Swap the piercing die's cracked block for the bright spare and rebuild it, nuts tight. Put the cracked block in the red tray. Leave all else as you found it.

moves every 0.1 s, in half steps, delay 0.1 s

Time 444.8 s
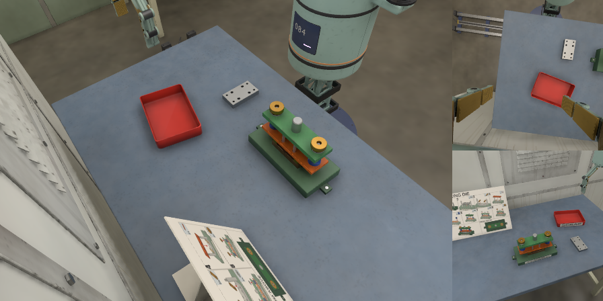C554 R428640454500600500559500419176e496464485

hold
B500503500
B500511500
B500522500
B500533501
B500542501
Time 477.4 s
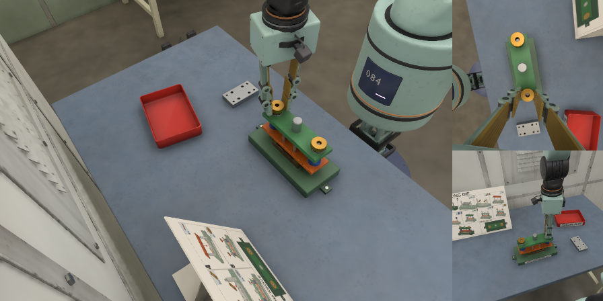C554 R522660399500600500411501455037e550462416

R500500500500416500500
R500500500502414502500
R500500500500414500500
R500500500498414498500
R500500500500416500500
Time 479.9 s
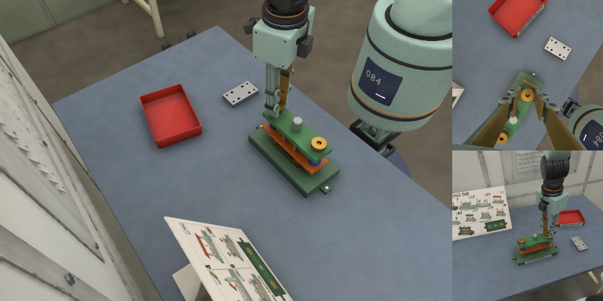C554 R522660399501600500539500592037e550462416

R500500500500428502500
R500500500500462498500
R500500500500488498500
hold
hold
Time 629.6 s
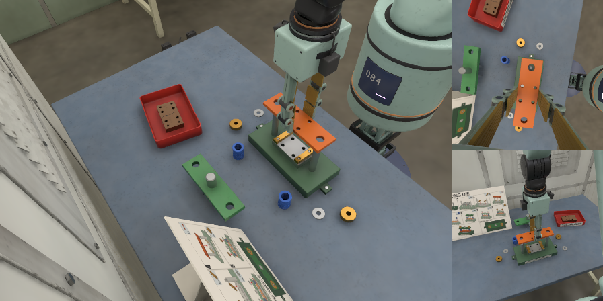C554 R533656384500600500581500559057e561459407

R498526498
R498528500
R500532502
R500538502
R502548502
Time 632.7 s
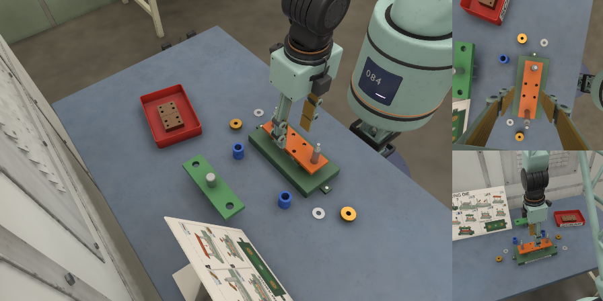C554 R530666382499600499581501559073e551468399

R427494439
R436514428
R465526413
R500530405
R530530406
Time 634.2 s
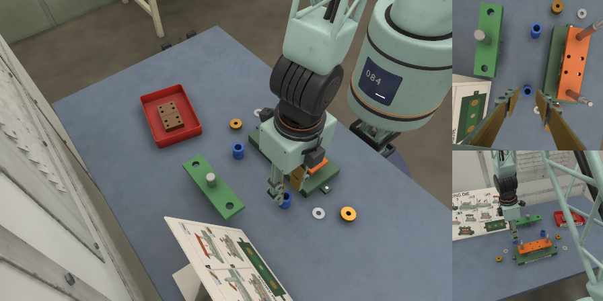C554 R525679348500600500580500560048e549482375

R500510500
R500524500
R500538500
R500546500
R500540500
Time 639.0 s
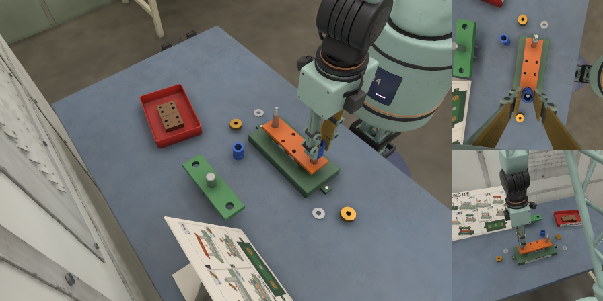C554 R544666369500600500581500559031e563466390

R500536500
R500522502498500502500
R500514500
R500506500
hold
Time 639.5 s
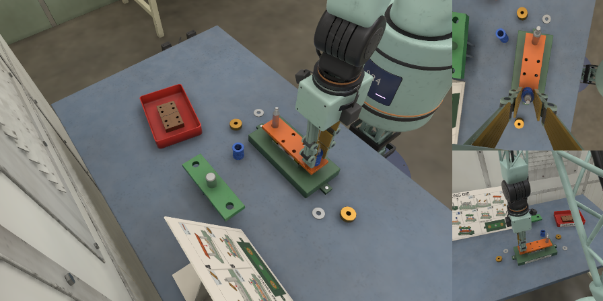C554 R544674369499600499581501559031e557473383

hold
R500500500
hold
hold
hold
R500500500500500500516
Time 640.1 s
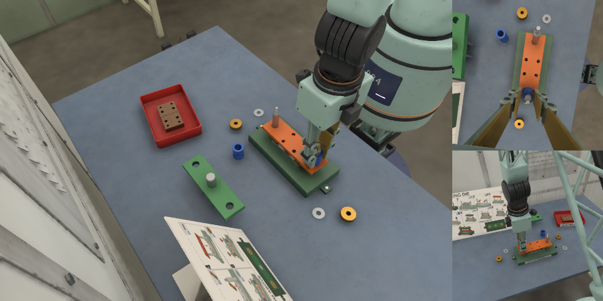C554 R544674369500600500581501559031e557473383

hold
hold
hold
R500496500
R500486500
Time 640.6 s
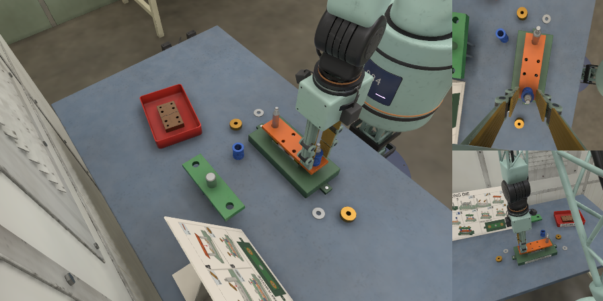C554 R544674369500600500581501559047e557473383

R500470500
R500444500
R496426502
R488418505
R469430511
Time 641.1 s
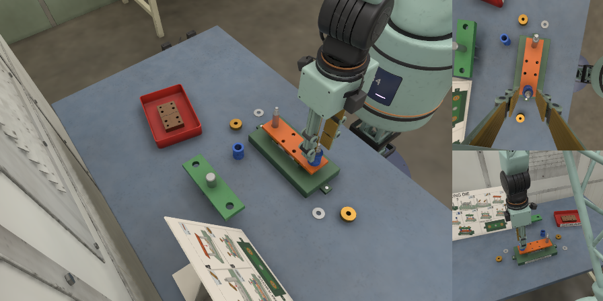C554 R544661369499600499581501559047e567461395

R442452520502500498500
R421478528
R407504532
R405520536
R405532536
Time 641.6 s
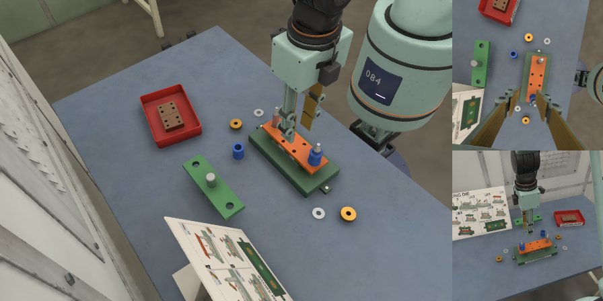C554 R529653375501600499581500559047e562459405

R405540536
R409546534
R415554533
R425564528
R440570524
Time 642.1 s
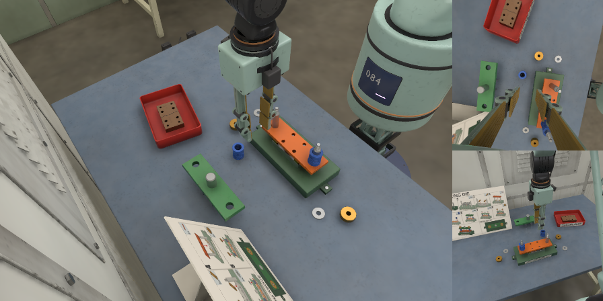C554 R506663383502600499580499559047e542469408

R461568516
R479556510
R490540503
R496524502
R500512500
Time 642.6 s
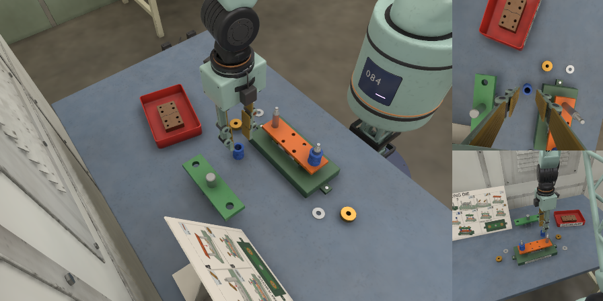C554 R496678387501600500581499559047e527481404

hold
hold
hold
R500508500
R498518500
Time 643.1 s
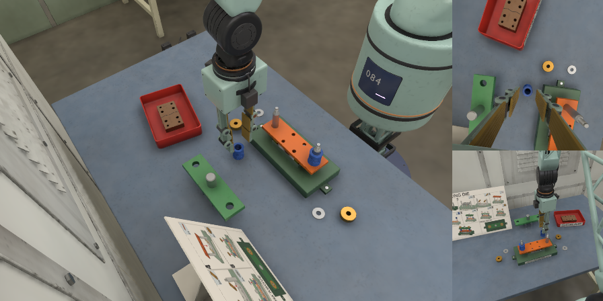C554 R496679387500600500581500559047e526482404

R498534502
R498544502
R500544500
R500532498
R502520500
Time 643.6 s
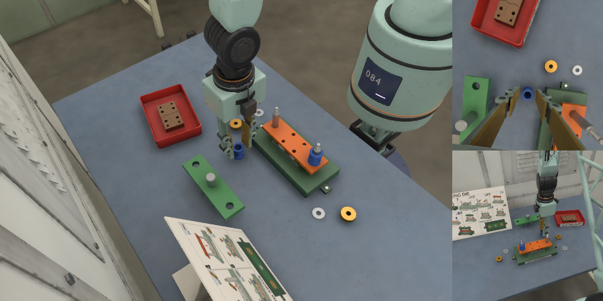C554 R496688387500600500581500559047e521488401

R500512500500500502500
hold
R500502500
hold
R500500500500500500476
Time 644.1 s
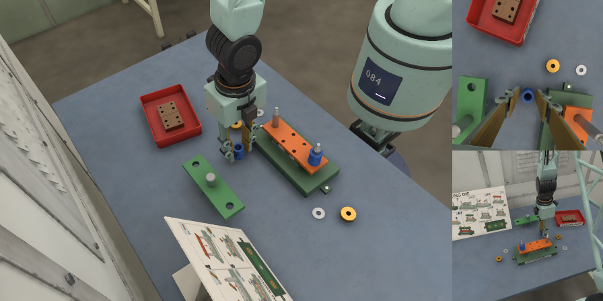C554 R496691387500600500581500559047e519491399

hold
hold
hold
hold
hold
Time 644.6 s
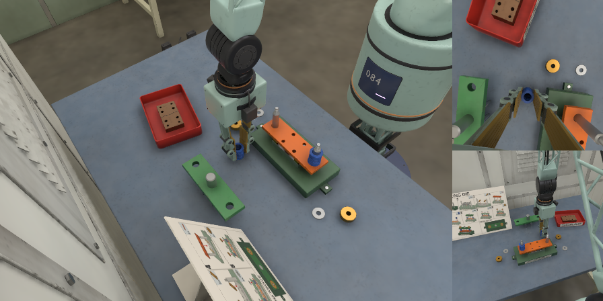C554 R496691387500600500581500559031e519491399

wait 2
R500490500500500500490
R502476502
R504452504
R509432505
R521416510
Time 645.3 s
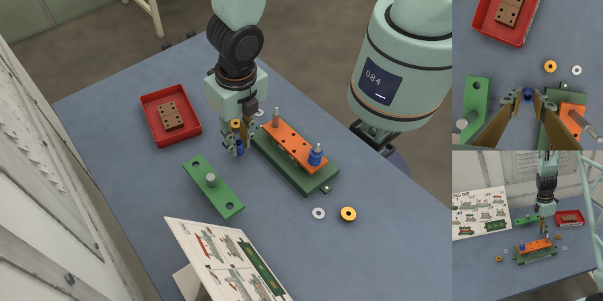C554 R497682387499600500581501559031e525483403

R534410517
R546412521
R553416525
R557422528
R562428532
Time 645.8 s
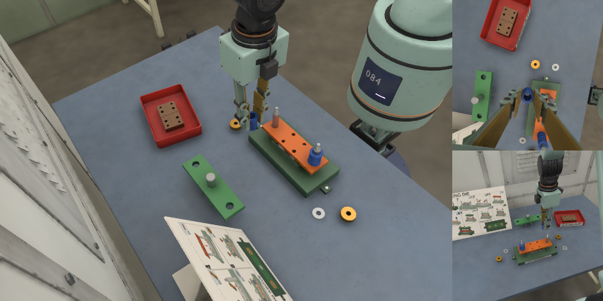C554 R507662392498600499581502559031e542468412

R559440530
R553456527
R543482522
R532504517
R517516508502500496500
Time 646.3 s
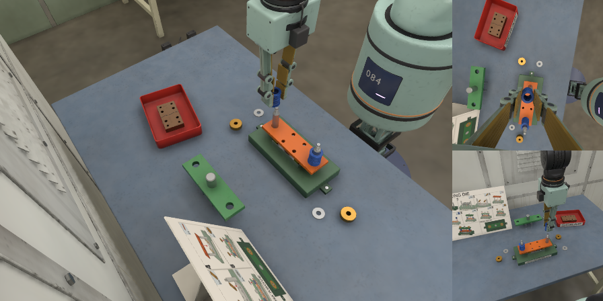C554 R521651399498600500581501559031e559456421

R508518503
hold
hold
hold
R500500500
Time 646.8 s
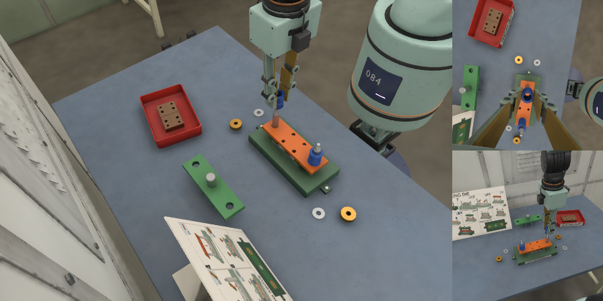C554 R522653399500600500581500559031e556458419

hold
hold
R500508500
R500518502
R500528500
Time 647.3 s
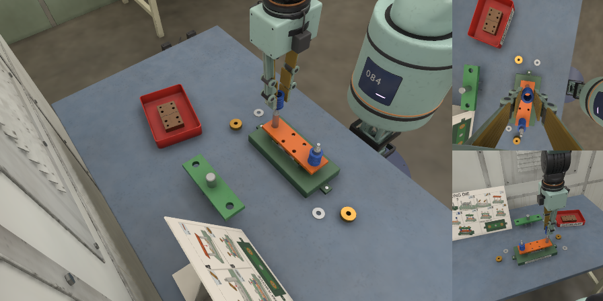C554 R522654400500600500581500559031e556458419

R500532500
R500534500
R500536500
R500544500
R500552500
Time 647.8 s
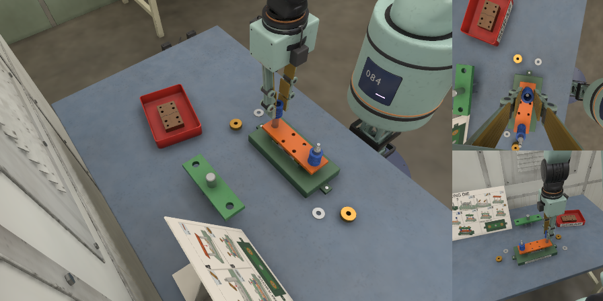C554 R522663400500600500581500559031e548463414

R500550500
R500536500
R500522500
R500514502
hold
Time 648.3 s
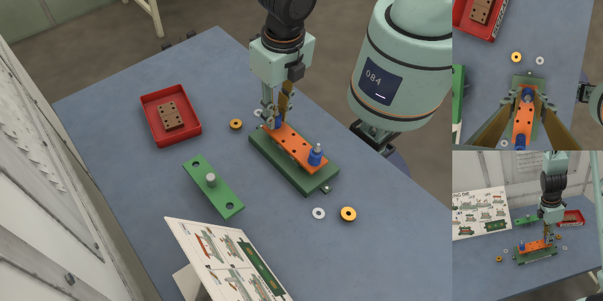C554 R522673399500600500581500559031e537472408

hold
R500502500
hold
R500500500
hold
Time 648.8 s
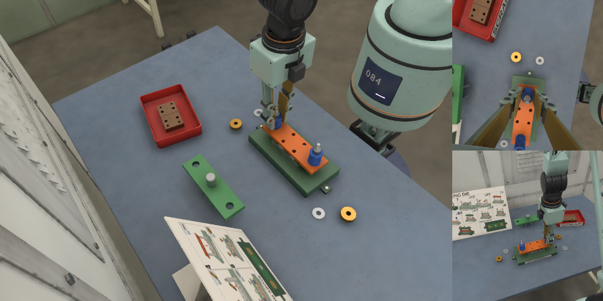C554 R522674400500600500581500559031e537472408

hold
hold
R500500500500500500517
hold
hold
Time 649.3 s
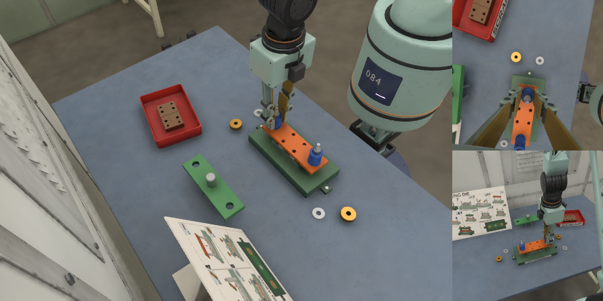C554 R522674400500600500581500559042e537472408

hold
hold
R500490500
R500478500
R500452500
R500430500
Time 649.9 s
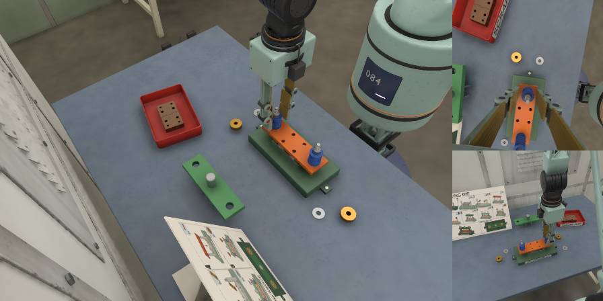C554 R522670400500600500581500559048e541468411

R491412491
R477412476500500500526
R455430452
R441452436
R428476423
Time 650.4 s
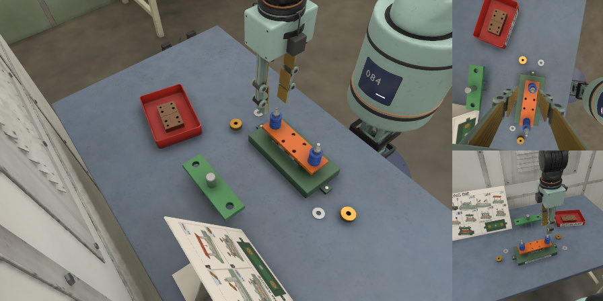C554 R516650393499600500581501559068e557458417

R423492418500500498500
R423502418
R423508418
R425512417
R425518419
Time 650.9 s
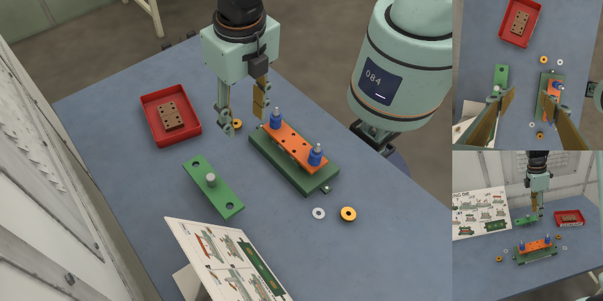C554 R497649373501600501581498559074e547466406

R428534423
R436548430
R450558447
R468560467
R486550483
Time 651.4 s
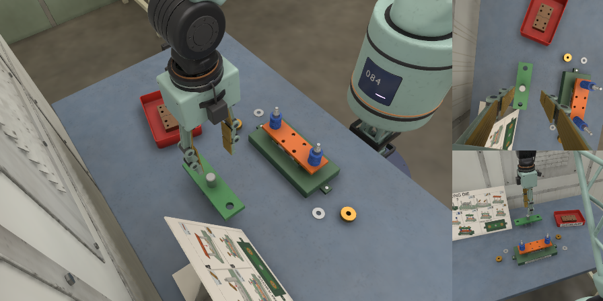C554 R482658357502600502581497559074e537478396

R495536492
R500518498
hold
hold
hold
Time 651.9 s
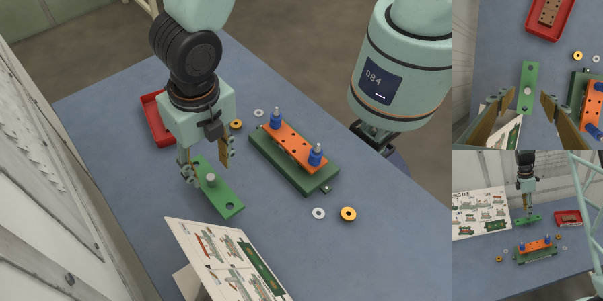C554 R480665355500600500581499559074e533482393

R498508502
R496522502
R496542502
R498558500
R500564500
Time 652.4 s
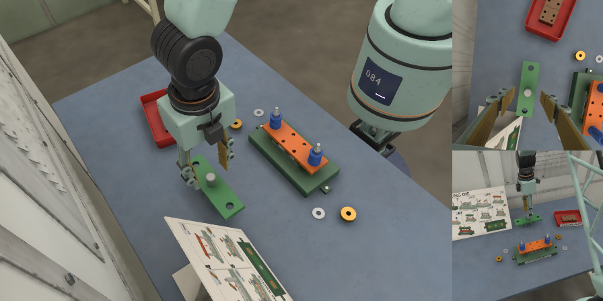C554 R479671355501600500581500559074e528487390

R500562500
R500550500
R500536500
R500520500
R500512500
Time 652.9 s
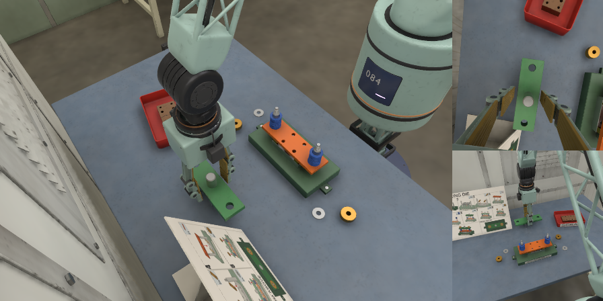C554 R479684355501600500581499559074e523494387

hold
hold
R502500500500500502470
hold
hold
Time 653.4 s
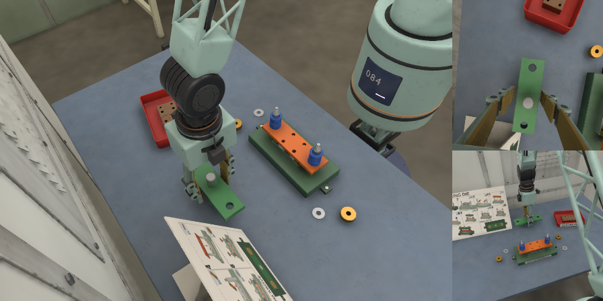C554 R479685355500600500581500559074e523495386

hold
hold
hold
hold
hold
R498488500
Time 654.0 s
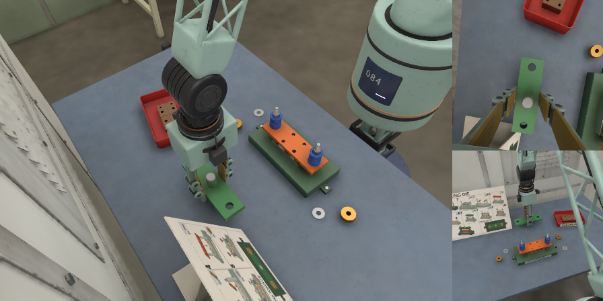C554 R480685355500600500581500559056e523495386

R500474500
R509444505
R519420512
R541404524498500500500
R564414533
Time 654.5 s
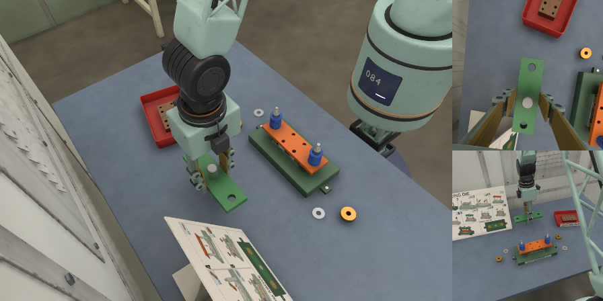C554 R482675357499600500581501559056e528489389

R581434544
R587452547
R590464551
R592468551
R594472550
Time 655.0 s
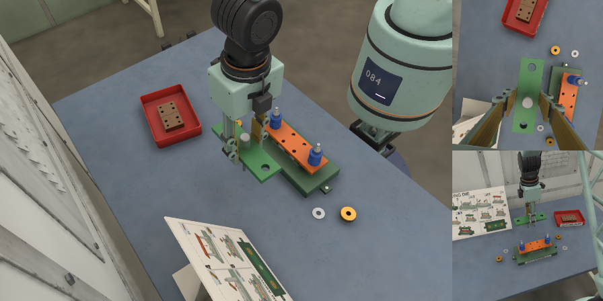C554 R503662368498600499581502559056e544472399

R594472550
R592472551
R585474547
R575484542
R560494532
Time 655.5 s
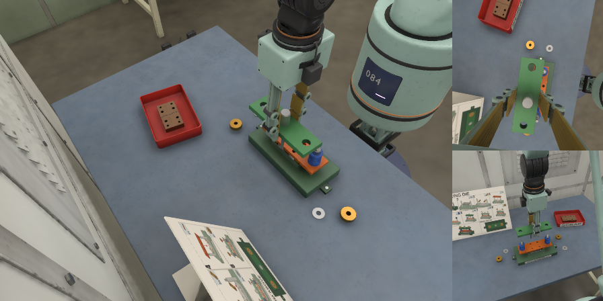C554 R526657381498600498581503559056e557462405

R536504518
R517508508
R502504502
hold
hold
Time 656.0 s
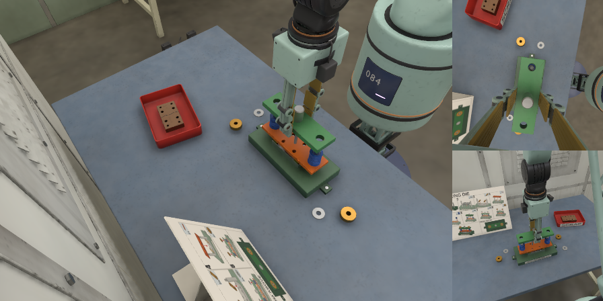C554 R533660384500600500581500559056e558462405

hold
hold
R502496502
R502500500
R502504500
R500504500
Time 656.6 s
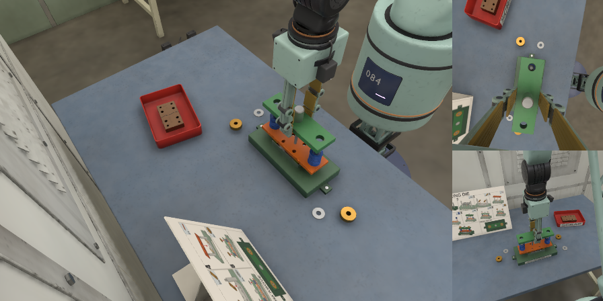C554 R533660384500600499581500559056e557462404

R500502500
R500502502
R500502502
R500504500
R502504500
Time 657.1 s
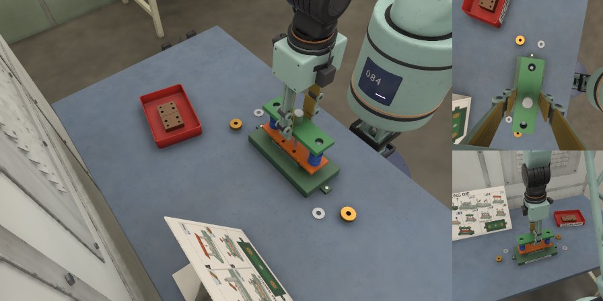C554 R533663385500600500581500559056e555464402

R502504500
R500502500
R500502500
R500502500
R500504500
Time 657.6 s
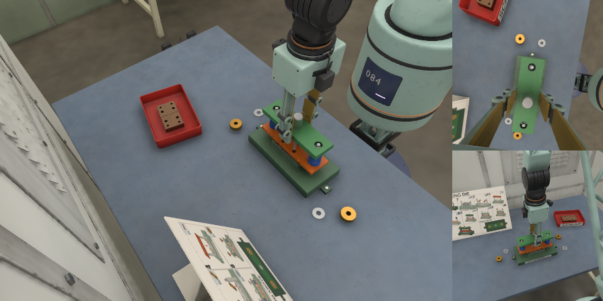C554 R533666384500600500581500559056e552466400

R500502500
R500504500
R500504502
R500502500
R500496500
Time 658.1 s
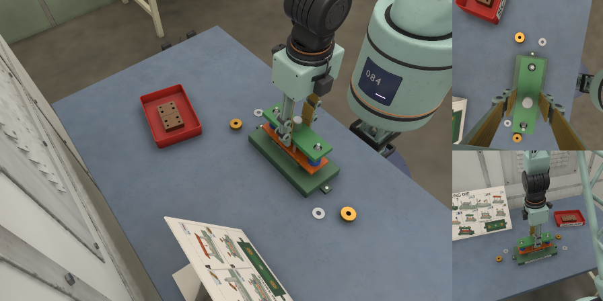C554 R533670384500600500581500559056e549469398

R500496500
hold
hold
R500492500
hold
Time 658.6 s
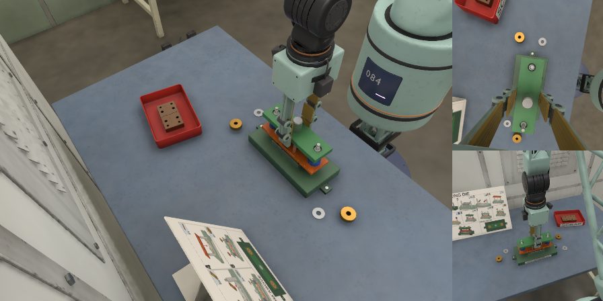C554 R533670384500600500581500559056e549469398

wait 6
R500500500500500500517
hold
hold
hold
hold
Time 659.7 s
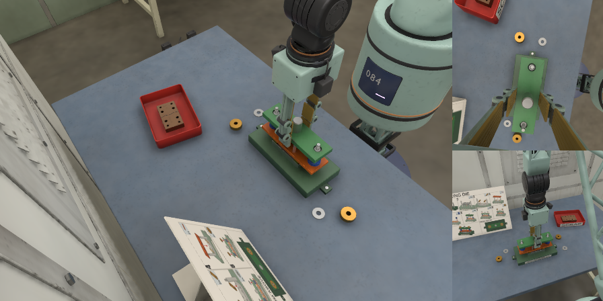C554 R533670384500600500581500559056e549469398

hold
hold
hold
hold
hold
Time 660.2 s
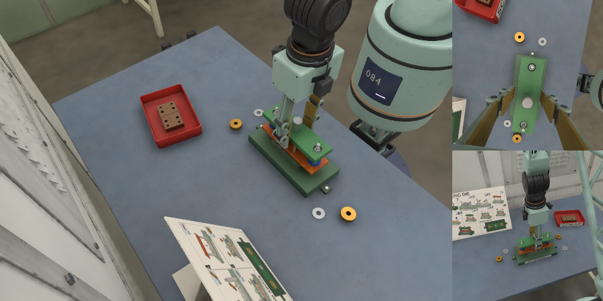C554 R533670384500600500581500559074e549469398

R500498500
R500488500
R500472500
R500442500
R502422498
R506416483
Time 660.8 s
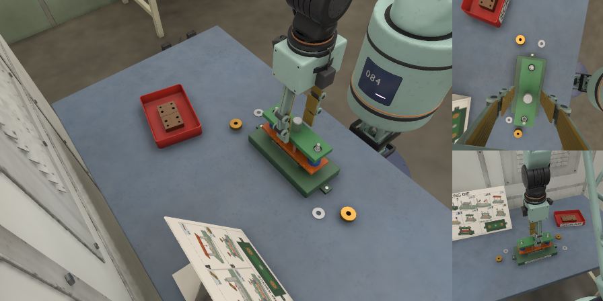C554 R533662384500600499581501559074e554464402

R512430461502500500471
R519460430
R527488409
R527514397
R529530396
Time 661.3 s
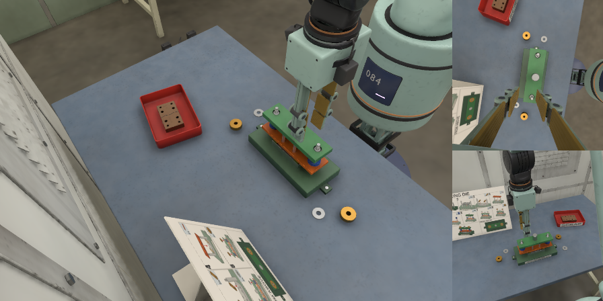C554 R538650367499600501581500559045e571458400

R529544398
R528556403
R525570415
R523584431
R515598454
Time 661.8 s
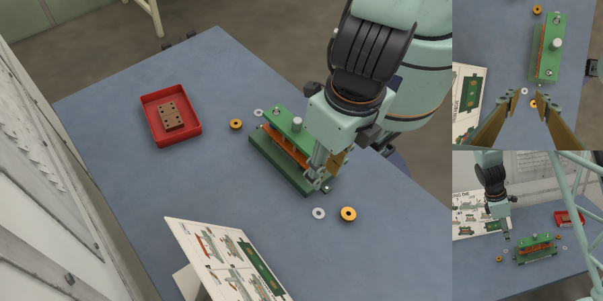C554 R544666344499600503581499559045e569471377

R507602475
R503592490
R502574498
R502550500
R500532500
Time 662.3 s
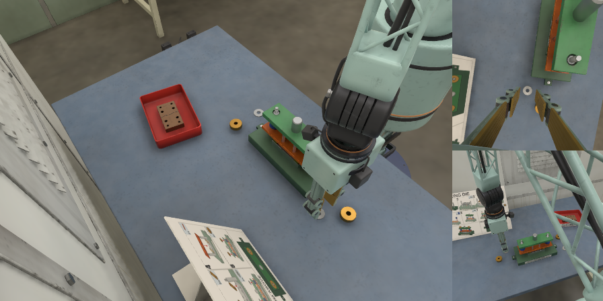C554 R545685341500600501581499559045e561485363

R500514500
hold
hold
R502502500
R500508500
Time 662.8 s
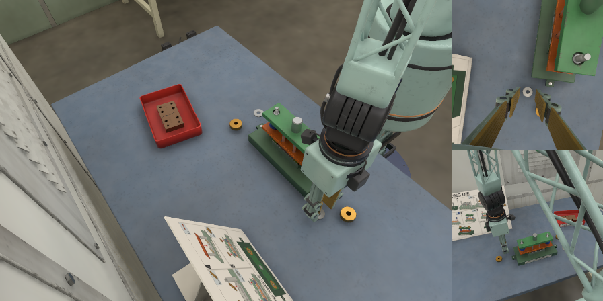C554 R545688341500600500581500559045e559488360

R500516502
R500522502
R500522500
R500518500
R500512500498500500500
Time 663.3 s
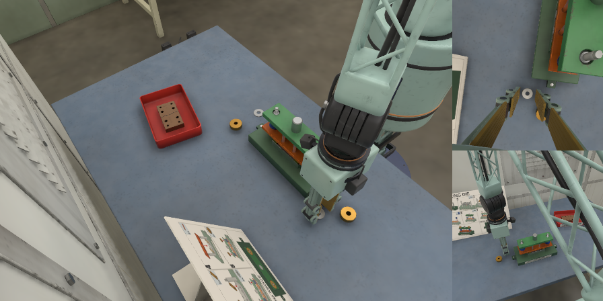C554 R545693341500600500581500559045e556492357

R500506500
hold
hold
R500504500500500500478
hold
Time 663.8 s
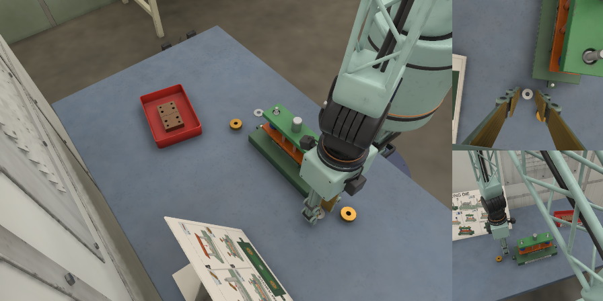C554 R545693341500600500581500559044e556492357

hold
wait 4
R500504500500500500490
hold
hold
hold
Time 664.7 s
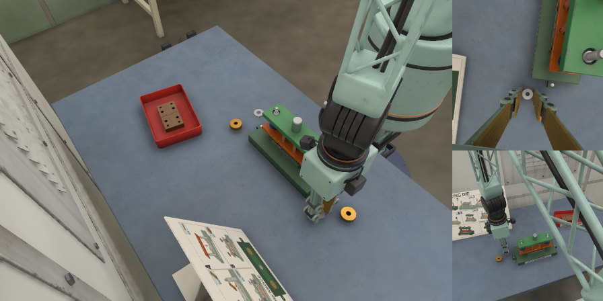C554 R545693341500600500581500559030e556492357

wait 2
R500492500
R500478500
R500452502
R499430506
R498414518
